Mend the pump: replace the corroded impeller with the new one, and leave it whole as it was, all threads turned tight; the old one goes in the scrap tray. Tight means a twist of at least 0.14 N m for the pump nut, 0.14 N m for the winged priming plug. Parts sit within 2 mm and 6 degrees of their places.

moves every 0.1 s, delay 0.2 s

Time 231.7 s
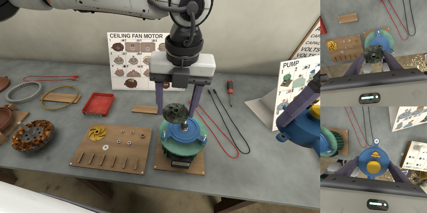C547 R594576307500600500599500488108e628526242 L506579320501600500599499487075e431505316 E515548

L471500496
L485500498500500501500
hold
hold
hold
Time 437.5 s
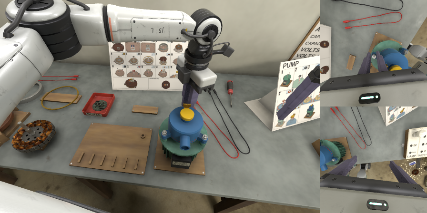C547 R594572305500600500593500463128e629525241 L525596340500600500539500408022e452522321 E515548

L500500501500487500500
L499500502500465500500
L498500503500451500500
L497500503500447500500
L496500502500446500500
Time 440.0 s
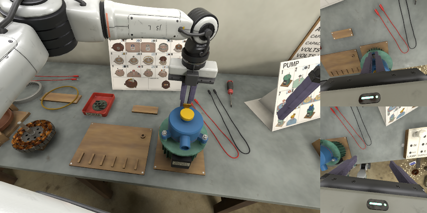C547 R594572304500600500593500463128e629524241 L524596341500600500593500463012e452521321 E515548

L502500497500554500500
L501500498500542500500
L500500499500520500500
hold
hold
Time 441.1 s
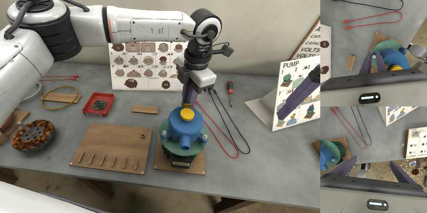C547 R594572305500600500593500463128e629524241 L525596340500600500538500408018e452523321 E515548

L498500503500456500500
L497500503500448500500
L496500503500446500500
L496500501500445500500
L496500500500445500500
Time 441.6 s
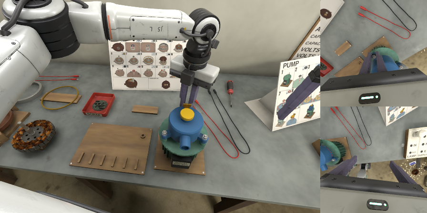C547 R594572305500600500593500463128e629524241 L524596341500600500592500460018e452521321 E515548

L496500500500446500500
L496500499500446500500
L497500498500446500500e498490498
L497500497500450500482
L498500498500469500500
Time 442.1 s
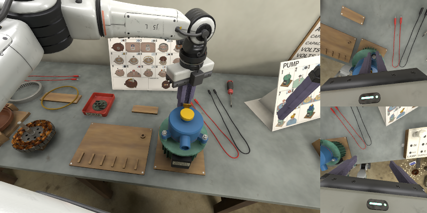C547 R594572305500600500593500463128e629524241 L521596341500600500574500567018e450517321 E515548

L499500500500489500500
hold
hold
hold
L500500500500504500500
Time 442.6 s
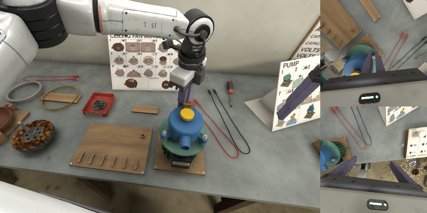C547 R594572305500600500593500463128e629524241 L521596341500600500560500580012e449516320 E515548

L502500501500523500500
L503500502500544500500
L504500502500553500500
L504500501500554500500
L504500500500554500500
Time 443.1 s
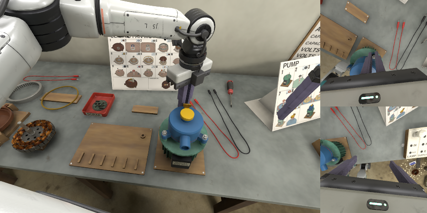C547 R594572304500600500593500463128e629524241 L522596341500600500594500535012e450519321 E515548

L504500499500555500500
L504500498500555500500
L503500498500554500500
L502500497500554500500
L502500497500550500510
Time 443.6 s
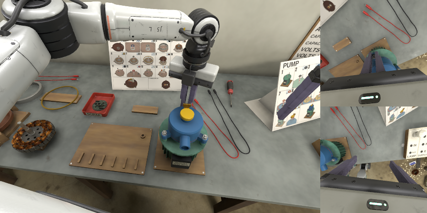C547 R594572304500600500593500463128e629524241 L525596341500600500570500429012e452522321 E515548

L500500498500531500506
L500500499500511500500
L499500500
hold
hold
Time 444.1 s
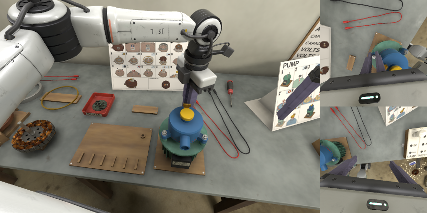C547 R594572305500600500593500463128e629524241 L525596340500600500538500408018e452523321 E515548

L500500500500496500500
L499499502500476500500e501493499
L498499503500456500500
L498500502500448500500
L497501502500446500500
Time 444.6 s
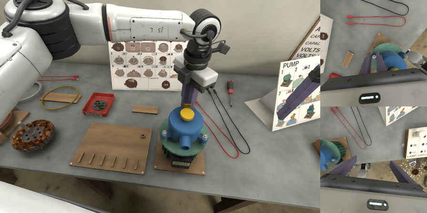C547 R594572305500600500593500463128e629524241 L524596341500600500575500434018e452521321 E515548

L496500502500445500500
L495500501500445500500
L496500500500446500500
L497500499500446500500
L496500498500446500500
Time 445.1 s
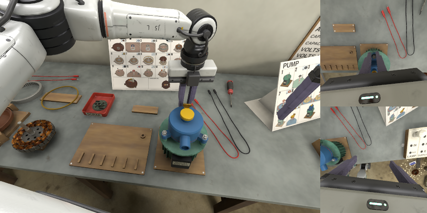C547 R594572305500600500593500463128e629524241 L522596341500600500597500522018e450519321 E515548

L496500497500449500482
L498499498500469500500
L500500500500490500500
L500500500
hold
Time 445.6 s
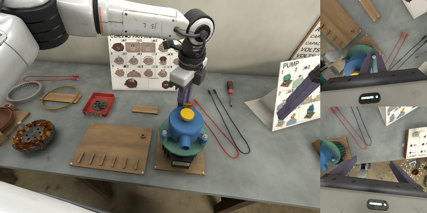C547 R594572305500600500593500463128e629525241 L521596341500600501560499580012e449517321 E515548

hold
L500500500499504500500
L502500501499523500500
L503500502500544500500
L504500502500553500500
L504500501500554500500
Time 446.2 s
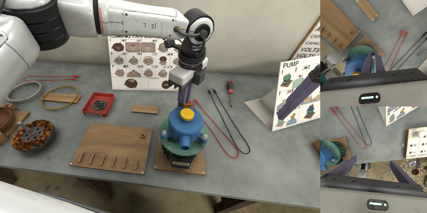C547 R594572304500600500593500463128e629524241 L522596341500600500584500554012e450518321 E515548

L504500500500554500500
L504500499500554500500e503503500
L504500498500554500500e503503500
L503500498500555500500e502503500
L503500497500555500500
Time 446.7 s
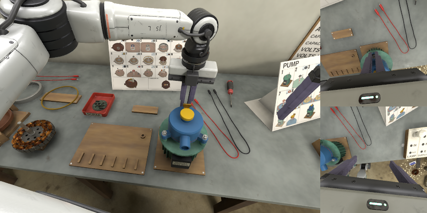C547 R594572304500600500593500463128e629524241 L524596341500600500593500464012e452521321 E515548

L502500497500550500510
L500500498500531500506
hold
L499500500500501500500
L500500500500496500500
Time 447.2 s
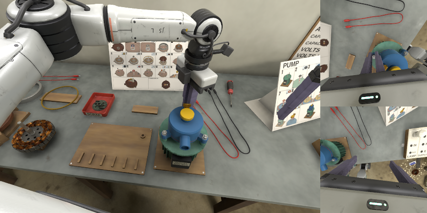C547 R594572304500600500593500463128e629524241 L525596340500600500538500408014e452523321 E515548

L499500501500476500500
L498500503500456500500
L497500503500447500500
L497500503500446500500
L496500502500446500500
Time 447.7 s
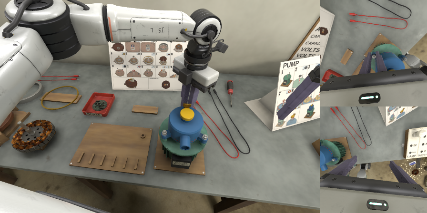C547 R594572305500600500593500463128e629524241 L524596341500600500582500443018e452522321 E515548

L496500501500445500500
L496500499500446500500e497492499
L496500498500446500500e496489498
L497500498500446500500
L497500498500449500482
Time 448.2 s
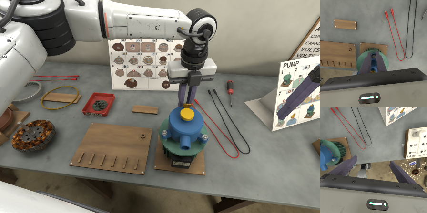C547 R594572305500600500593500463128e629525241 L522596341500600500595500532018e450518321 E515548

L498500499500469500500
L499500499500490500500
hold
L500500500
hold
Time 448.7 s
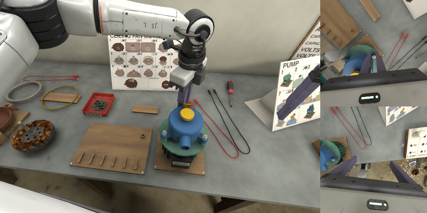C547 R594572305500600500593500463128e629524241 L521596341500600500561500580012e449516320 E515548

L500500500500504500500
L501500501500523500500
L503500502500544500500
L504500502500553500500
L504500501500554500500
